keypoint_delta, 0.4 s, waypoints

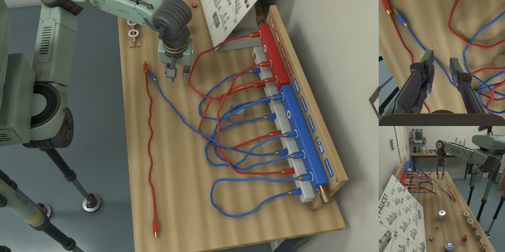R -30 795 654, 3 99 16, 99 -1 -15, 26. Base. Camera 935, 0 86 52, 100 0 0

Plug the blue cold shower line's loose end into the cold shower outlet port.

R427551566499503480495498522 B500500500
